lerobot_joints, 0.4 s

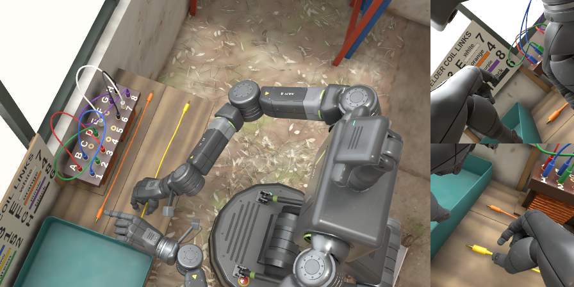R joints 63 2 -79 84 24 -70 89, 501 164 50, 0 37 -93, 100 0 0, 5, tips 15 33 125, 16 61 126, 6 44 74, -10 40 66, -21 39 60. L joints 60 66 -86 122 -30 -52 91, 532 243 141, 74 5 -67, -66 26 -70, 72, tips 15 12 123, 15 -106 124, 7 -44 75, -10 -40 66, -21 -39 60. Torso joints 256. Base. Camera 341 439 1509, 1 -35 -94, -94 -32 10
{"right_j1.pos": 62.9, "right_j2.pos": 2.1, "right_j3.pos": -78.7, "right_j4.pos": 84.3, "right_j5.pos": 24.1, "right_j6.pos": -69.9, "right_j7.pos": 89.5, "right_grip.pos": 5, "right_thumb_x.pos": 15.3, "right_thumb_y.pos": 32.6, "right_thumb_z.pos": 124.6, "right_index_x.pos": 15.8, "right_index_y.pos": 61.3, "right_index_z.pos": 125.8, "right_middle_x.pos": 6.0, "right_middle_y.pos": 43.7, "right_middle_z.pos": 74.2, "right_ring_x.pos": -9.9, "right_ring_y.pos": 40.2, "right_ring_z.pos": 66.2, "right_little_x.pos": -21.0, "right_little_y.pos": 39.2, "right_little_z.pos": 60.0, "left_j1.pos": 59.8, "left_j2.pos": 65.9, "left_j3.pos": -85.7, "left_j4.pos": 122.3, "left_j5.pos": -30.3, "left_j6.pos": -52.2, "left_j7.pos": 90.6, "left_grip.pos": 75, "left_thumb_x.pos": 14.9, "left_thumb_y.pos": 12.0, "left_thumb_z.pos": 123.0, "left_index_x.pos": 14.8, "left_index_y.pos": -105.7, "left_index_z.pos": 123.6, "left_middle_x.pos": 6.6, "left_middle_y.pos": -43.8, "left_middle_z.pos": 74.7, "left_ring_x.pos": -9.8, "left_ring_y.pos": -40.2, "left_ring_z.pos": 66.4, "left_little_x.pos": -21.4, "left_little_y.pos": -39.2, "left_little_z.pos": 59.8, "t1.pos": 256.3, "forward.pos": 0.0, "left.pos": 0.0, "turn_left.pos": 0.0}

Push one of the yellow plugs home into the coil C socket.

{"right_j1.pos": 62.6, "right_j2.pos": 1.5, "right_j3.pos": -79.1, "right_j4.pos": 82.8, "right_j5.pos": 24.2, "right_j6.pos": -67.3, "right_j7.pos": 88.1, "right_grip.pos": 5, "right_thumb_x.pos": 15.4, "right_thumb_y.pos": 32.7, "right_thumb_z.pos": 124.6, "right_index_x.pos": 15.7, "right_index_y.pos": 61.6, "right_index_z.pos": 125.8, "right_middle_x.pos": 6.0, "right_middle_y.pos": 43.7, "right_middle_z.pos": 74.9, "right_ring_x.pos": -10.0, "right_ring_y.pos": 40.6, "right_ring_z.pos": 66.1, "right_little_x.pos": -20.7, "right_little_y.pos": 39.2, "right_little_z.pos": 60.1, "left_j1.pos": 59.2, "left_j2.pos": 63.4, "left_j3.pos": -85.8, "left_j4.pos": 122.3, "left_j5.pos": -30.2, "left_j6.pos": -55.5, "left_j7.pos": 89.1, "left_grip.pos": 75, "left_thumb_x.pos": 15.0, "left_thumb_y.pos": 11.9, "left_thumb_z.pos": 123.7, "left_index_x.pos": 14.8, "left_index_y.pos": -106.0, "left_index_z.pos": 123.9, "left_middle_x.pos": 6.6, "left_middle_y.pos": -43.8, "left_middle_z.pos": 74.7, "left_ring_x.pos": -9.8, "left_ring_y.pos": -40.2, "left_ring_z.pos": 65.9, "left_little_x.pos": -21.1, "left_little_y.pos": -39.3, "left_little_z.pos": 59.5, "t1.pos": 256.3, "forward.pos": 0.1, "left.pos": 0.0, "turn_left.pos": 0.0}
